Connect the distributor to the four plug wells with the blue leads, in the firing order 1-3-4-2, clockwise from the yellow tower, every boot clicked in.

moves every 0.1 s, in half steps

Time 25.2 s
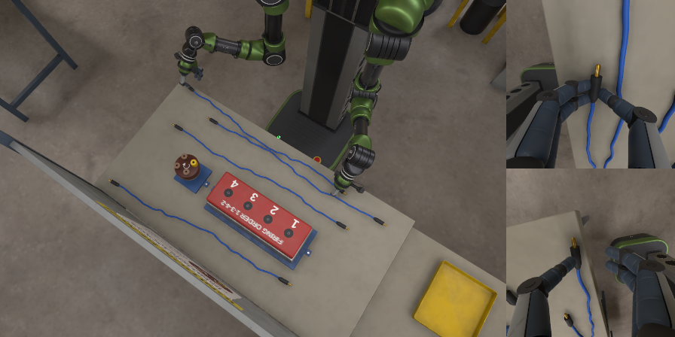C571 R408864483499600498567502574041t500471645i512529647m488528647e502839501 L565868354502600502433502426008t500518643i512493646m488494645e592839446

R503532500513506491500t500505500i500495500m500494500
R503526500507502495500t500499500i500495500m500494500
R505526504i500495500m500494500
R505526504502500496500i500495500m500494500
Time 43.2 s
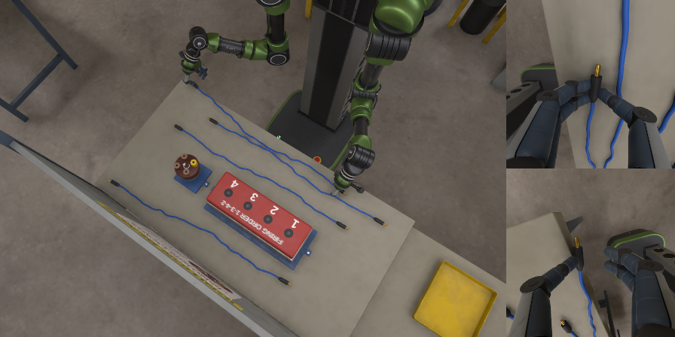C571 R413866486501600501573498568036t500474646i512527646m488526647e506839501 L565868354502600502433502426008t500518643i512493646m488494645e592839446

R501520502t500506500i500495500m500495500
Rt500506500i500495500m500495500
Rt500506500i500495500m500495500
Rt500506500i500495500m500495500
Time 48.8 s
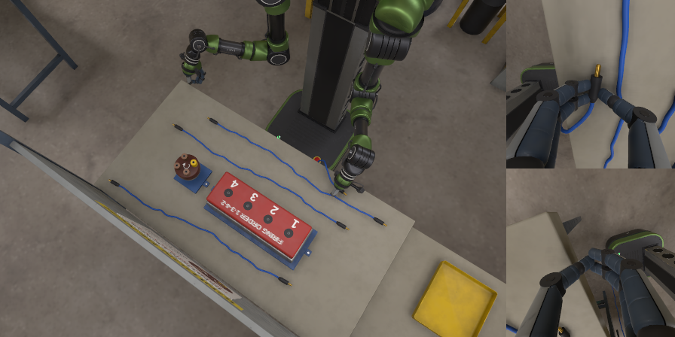C571 R413869486502600501573497568000t500497644i512506646m488505646e506839501 L565868354502600502433502426008t500518643i512493646m488493645e592839446

hold
hold
hold
hold
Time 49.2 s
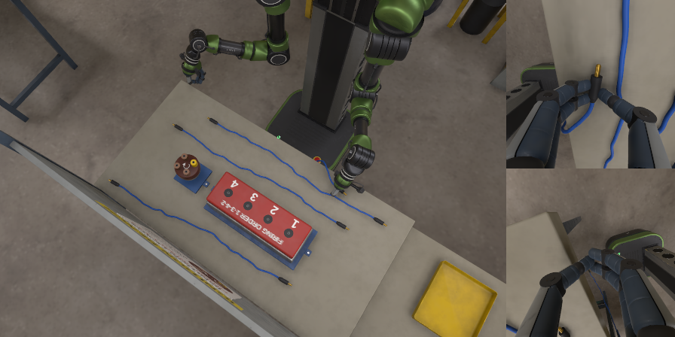C571 R413869486502600501573497568000t500497644i512506646m488505646e506839501 L565868354502600502433502426008t500518643i512493646m488493645e592839446

hold
hold
hold
hold
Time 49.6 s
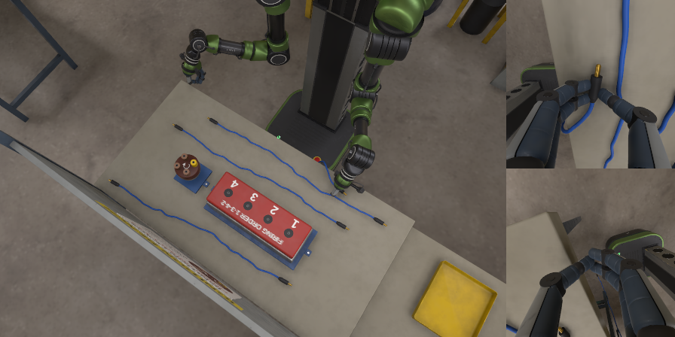C571 R413869486502600501573497568000t500497644i512506646m488505646e506839501 L565868354502600502433502426008t500518643i512493646m488493645e592839446

hold
hold
hold
hold
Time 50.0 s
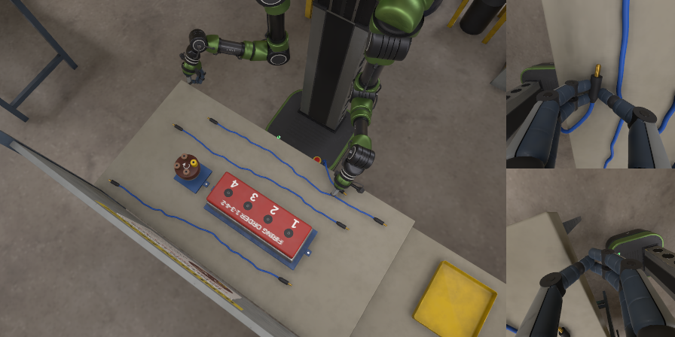C571 R413869486502600501573497568000t500497644i512506646m488505646e506839501 L565868354502600502433502426008t500518643i512493646m488493645e592839446

hold
hold
hold
hold
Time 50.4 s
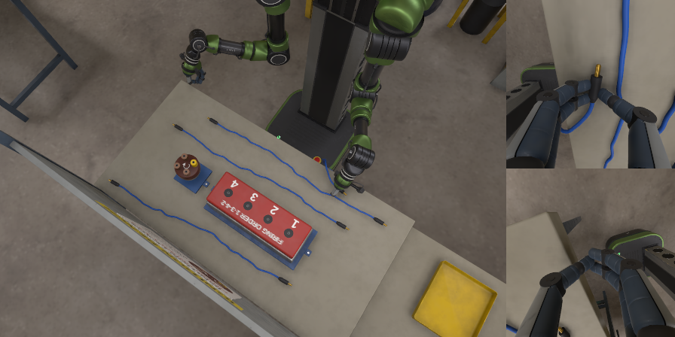C571 R413869486502600501573497568000t500497644i512506646m488505646e506839501 L565868354502600502433502426008t500518643i512493646m488493645e592839446

hold
hold
hold
hold
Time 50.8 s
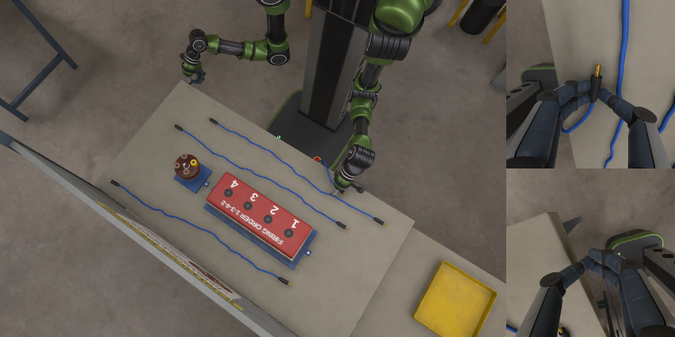C571 R413869486502600501573497568000t500497644i512506646m488505646e506839501 L565868354502600502433502426008t500518643i512493646m488493645e592839446

hold
hold
hold
hold
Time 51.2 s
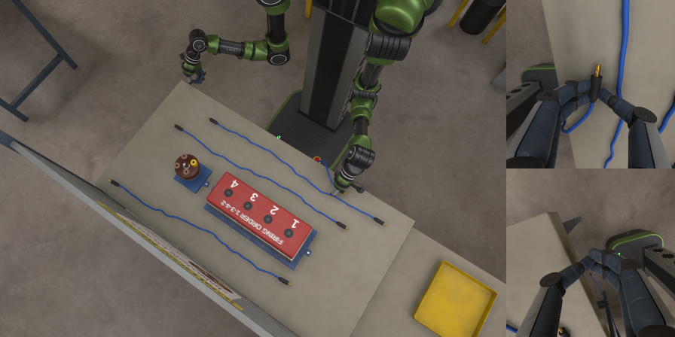C571 R413869486502600501573497568000t500497644i512506646m488505646e506839501 L565868354502600502433502426008t500518643i512493646m488493645e592839446

hold
hold
hold
hold
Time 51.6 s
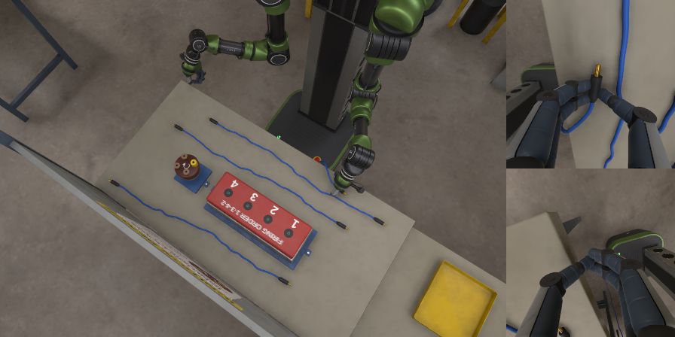C571 R413869486502600501573497568000t500497644i512506646m488505646e506839501 L565868354502600502433502426008t500518643i512493646m488493645e592839446

hold
hold
hold
hold
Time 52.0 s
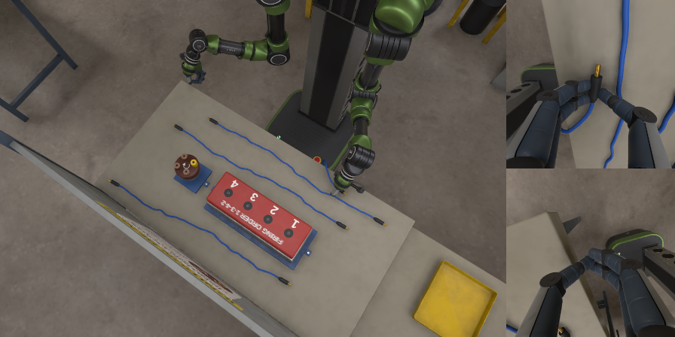C571 R413869486502600501573497568000t500497644i512506646m488505646e506839501 L565868354502600502433502426008t500518643i512493646m488493645e592839446

hold
hold
hold
hold
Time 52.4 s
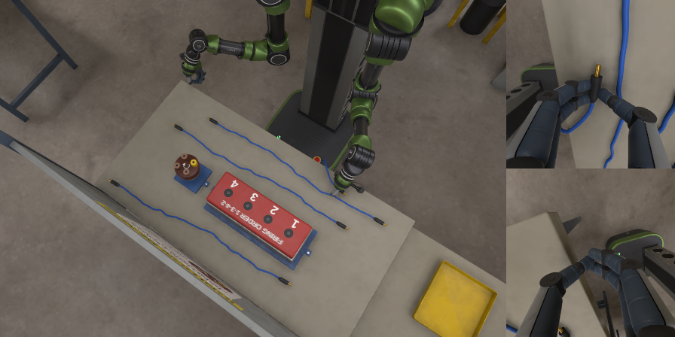C571 R413869486502600501573497568000t500497644i512506646m488505646e506839501 L565868354502600502433502426008t500518643i512493646m488493645e592839446

hold
hold
hold
hold
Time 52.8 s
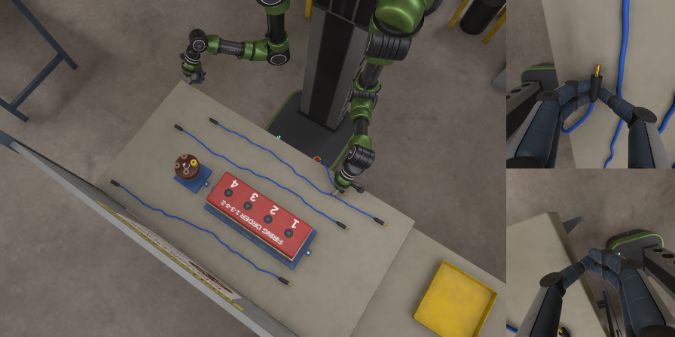C571 R413869486502600501573497568000t500497644i512506646m488505646e506839501 L565868354502600502433502426008t500518643i512493646m488493645e592839446

hold
hold
hold
hold
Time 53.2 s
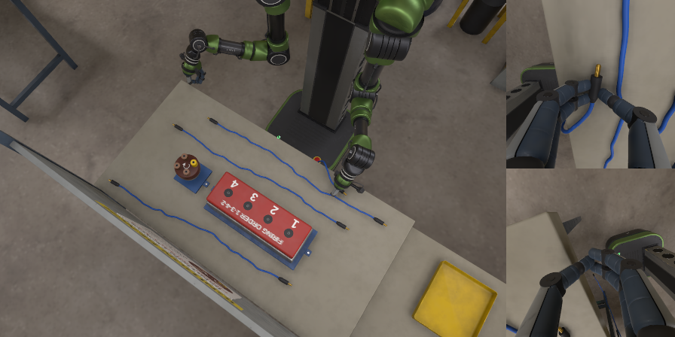C571 R413869486502600501573497568000t500497644i512506646m488505646e506839501 L565868354502600502433502426008t500518643i512493646m488493645e592839446

hold
hold
hold
hold
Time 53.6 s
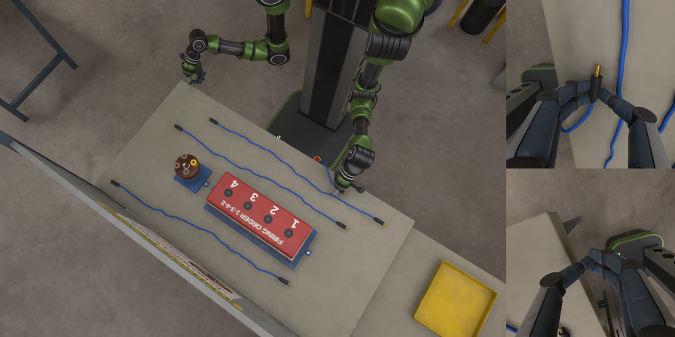C571 R413869486502600501573497568000t500497644i512506646m488505646e506839501 L565868354502600502433502426008t500518643i512493646m488493645e592839446

hold
hold
hold
hold
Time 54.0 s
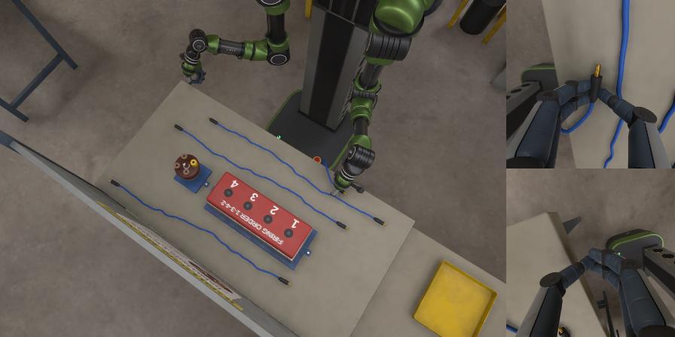C571 R413869486502600501573497568000t500497644i512506646m488505646e506839501 L565868354502600502433502426008t500518643i512493646m488493645e592839446

hold
hold
hold
hold
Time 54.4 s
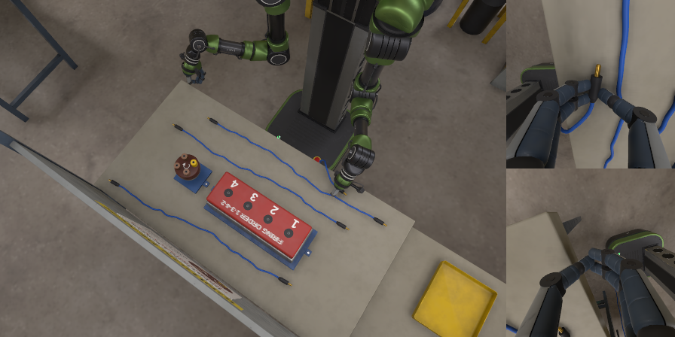C571 R413869486502600501573497568000t500497644i512506646m488505646e506839501 L565868354502600502433502426008t500518643i512493646m488493645e592839446

hold
hold
hold
hold
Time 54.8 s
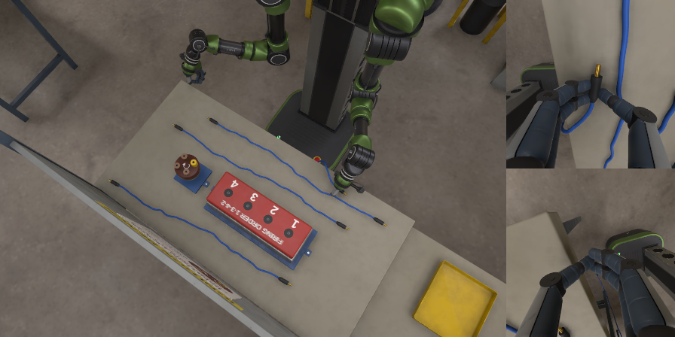C571 R413869486502600501573497568000t500497644i512506646m488505646e506839501 L565868354502600502433502426008t500518643i512493646m488493645e592839446

hold
hold
hold
hold
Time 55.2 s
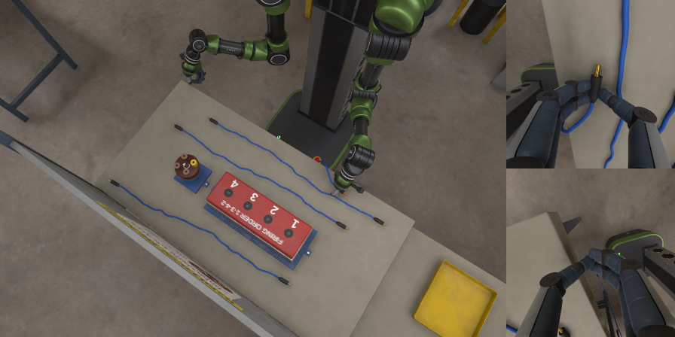C571 R413869486502600501573497568000t500497644i512506646m488505646e506839501 L565868354502600502433502426008t500518643i512493646m488493645e592839446

hold
hold
hold
hold
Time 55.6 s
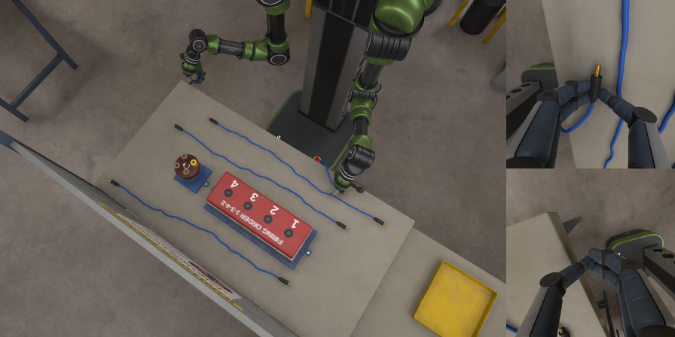C571 R413869486502600501573497568000t500497644i512506646m488505646e506839501 L565868354502600502433502426008t500518643i512493646m488493645e592839446

hold
hold
hold
hold
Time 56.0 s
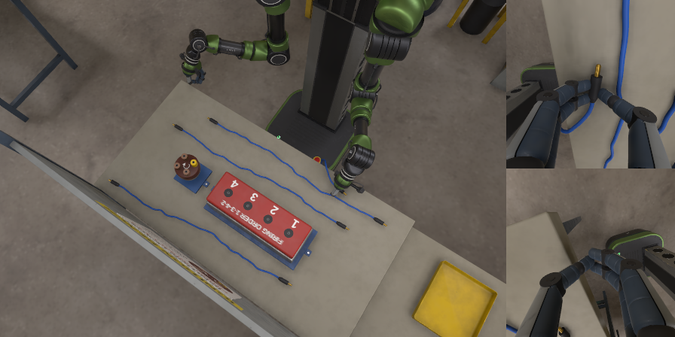C571 R413869486502600501573497568000t500497644i512506646m488505646e506839501 L565868354502600502433502426008t500518643i512493646m488493645e592839446

hold
hold
hold
hold
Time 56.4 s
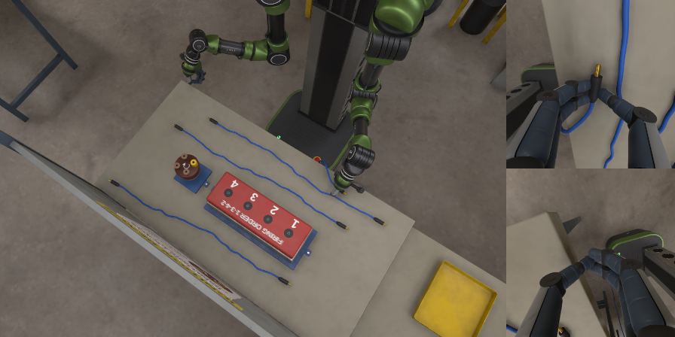C571 R413869486502600501573497568000t500497644i512506646m488505646e506839501 L565868354502600502433502426008t500518643i512493646m488493645e592839446

hold
hold
hold
hold
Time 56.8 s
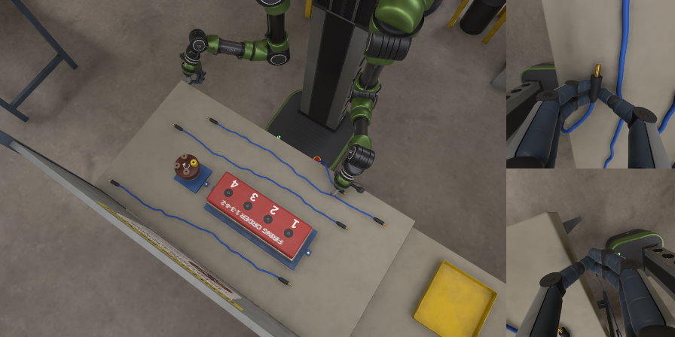C571 R413869486502600501573497568000t500497644i512506646m488505646e506839501 L565868354502600502433502426008t500518643i512493646m488493645e592839446

hold
hold
hold
hold
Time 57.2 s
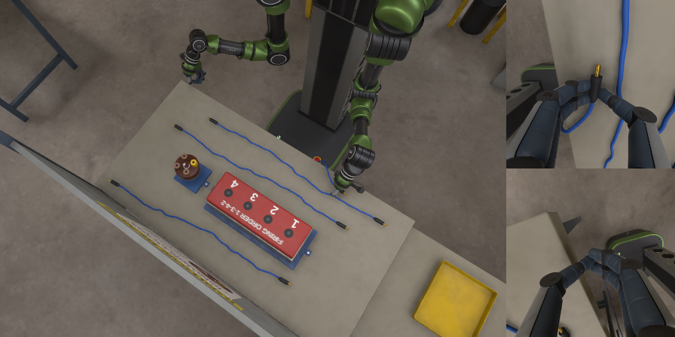C571 R413869486502600501573497568000t500497644i512506646m488505646e506839501 L565868354502600502433502426008t500518643i512493646m488493645e592839446

hold
hold
hold
hold
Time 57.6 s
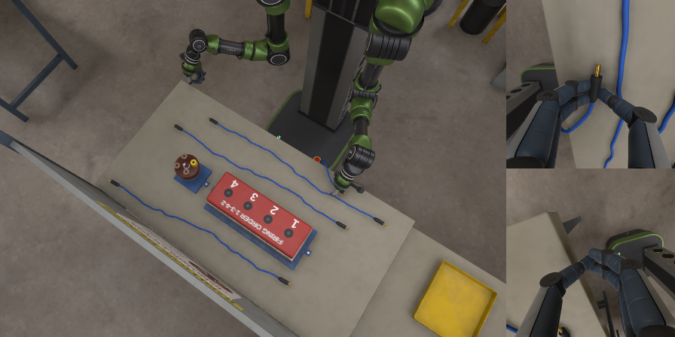C571 R413869486502600501573497568000t500497644i512506646m488505646e506839501 L565868354502600502433502426008t500518643i512493646m488493645e592839446

hold
hold
hold
hold
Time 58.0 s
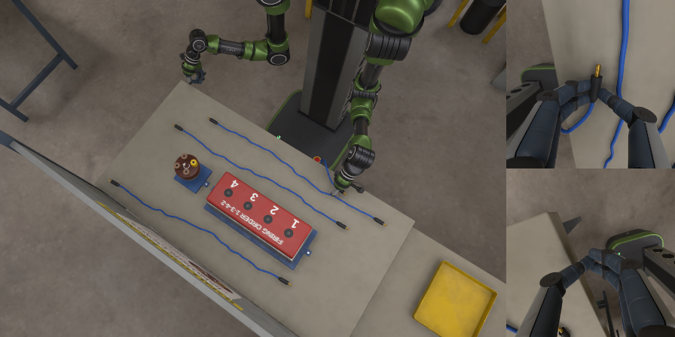C571 R413869486502600501573497568000t500497644i512506646m488505646e506839501 L565868354502600502433502426008t500518643i512493646m488493645e592839446

hold
hold
hold
hold
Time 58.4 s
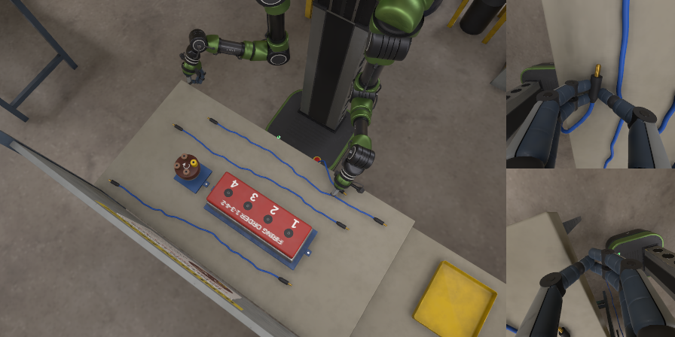C571 R413869486502600501573497568000t500497644i512506646m488505646e506839501 L565868354502600502433502426008t500518643i512493646m488493645e592839446

hold
hold
hold
hold
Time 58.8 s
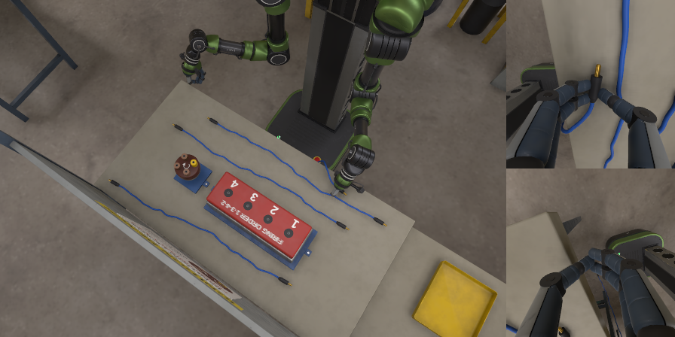C571 R413869486502600501573497568000t500497644i512506646m488505646e506839501 L565868354502600502433502426008t500518643i512493646m488493645e592839446

hold
hold
hold
hold
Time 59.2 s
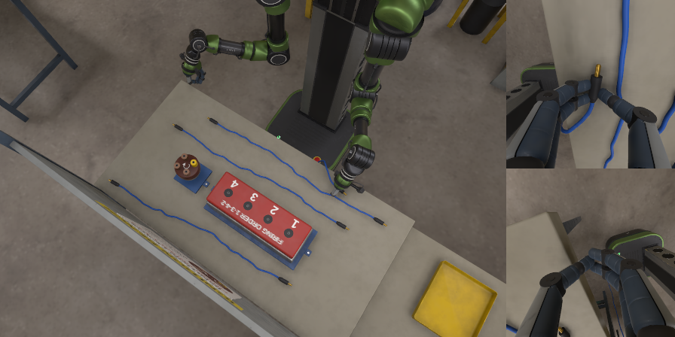C571 R413869486502600501573497568000t500497644i512506646m488505646e506839501 L565868354502600502433502426008t500518643i512493646m488493645e592839446

hold
hold
hold
hold
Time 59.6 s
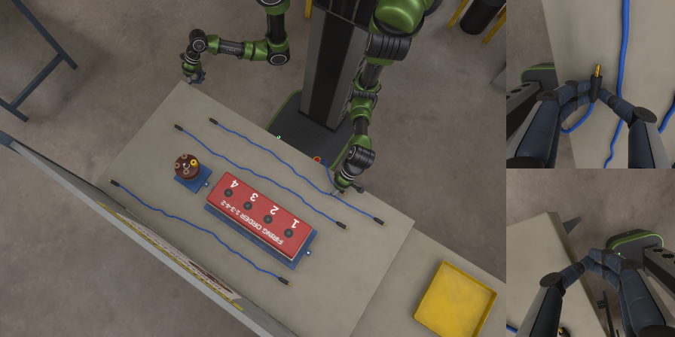C571 R413869486502600501573497568000t500497644i512506646m488505646e506839501 L565868354502600502433502426008t500518643i512493646m488493645e592839446

hold
hold
hold
hold
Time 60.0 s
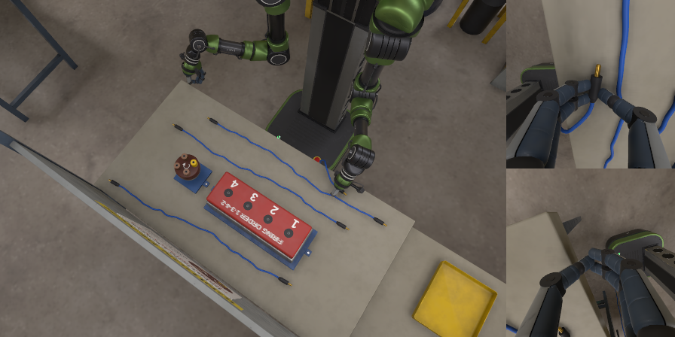C571 R413869486502600501573497568000t500497644i512506646m488505646e506839501 L565868354502600502433502426008t500518643i512493646m488493645e592839446

hold
hold
hold
hold
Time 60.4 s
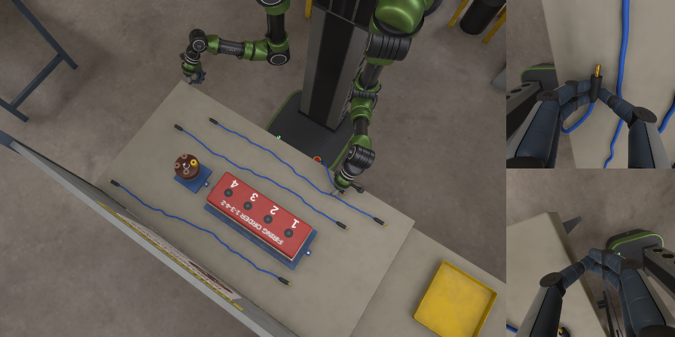C571 R413869486502600501573497568000t500497644i512506646m488505646e506839501 L565868354502600502433502426008t500518643i512493646m488493645e592839446

hold
hold
hold
hold
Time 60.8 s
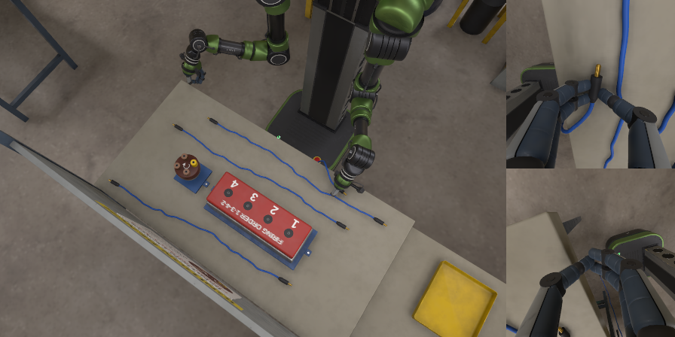C571 R413869486502600501573497568000t500497644i512506646m488505646e506839501 L565868354502600502433502426008t500518643i512493646m488493645e592839446

hold
hold
hold
hold
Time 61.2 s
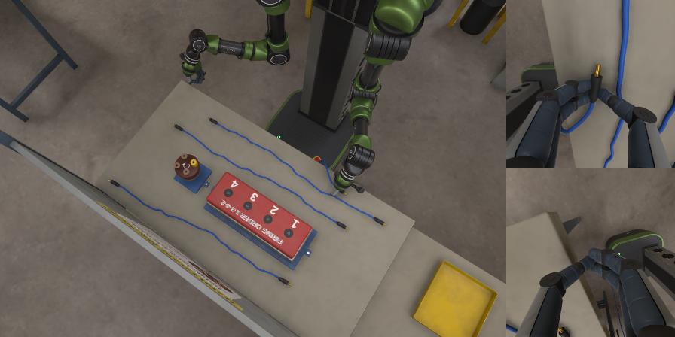C571 R413869486502600501573497568000t500497644i512506646m488505646e506839501 L565868354502600502433502426008t500518643i512493646m488493645e592839446

hold
hold
hold
hold
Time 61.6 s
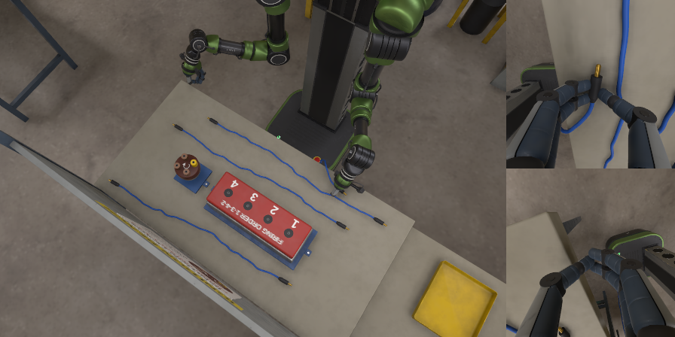C571 R413869486502600501573497568000t500497644i512506646m488505646e506839501 L565868354502600502433502426008t500518643i512493646m488493645e592839446

hold
hold
hold
hold
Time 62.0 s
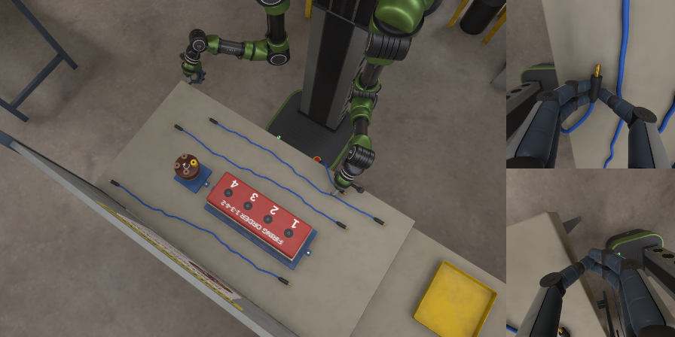C571 R413869486502600501573497568000t500497644i512506646m488505646e506839501 L565868354502600502433502426008t500518643i512493646m488493645e592839446

hold
hold
hold
hold
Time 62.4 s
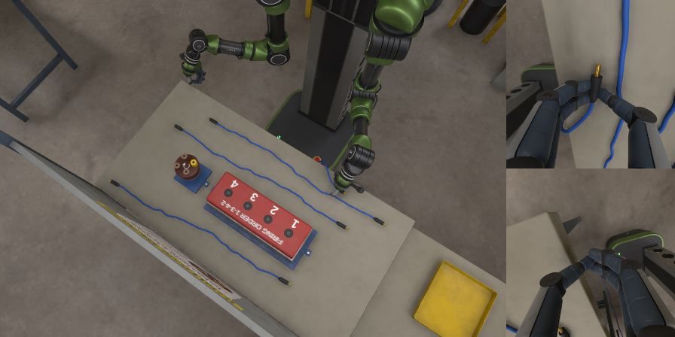C571 R413869486502600501573497568000t500497644i512506646m488505646e506839501 L565868354502600502433502426008t500518643i512493646m488493645e592839446

hold
hold
hold
hold
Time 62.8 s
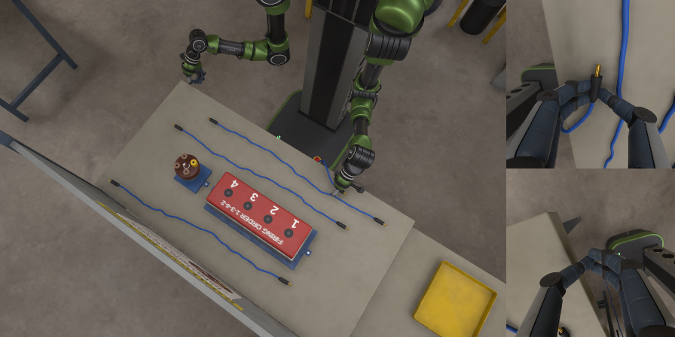C571 R413869486502600501573497568000t500497644i512506646m488505646e506839501 L565868354502600502433502426008t500518643i512493646m488493645e592839446

hold
hold
hold
hold
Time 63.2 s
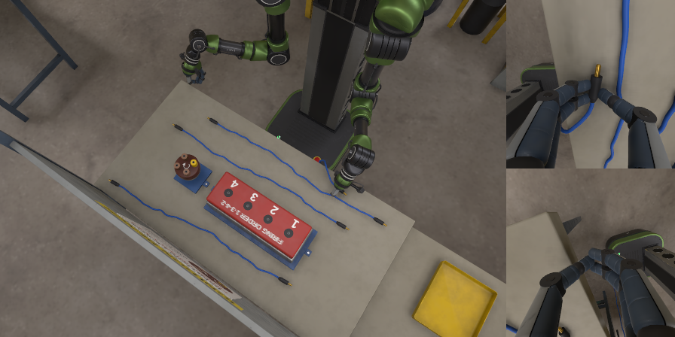C571 R413869486502600501573497568000t500497644i512506646m488505646e506839501 L565868354502600502433502426008t500518643i512493646m488493645e592839446

hold
hold
hold
hold
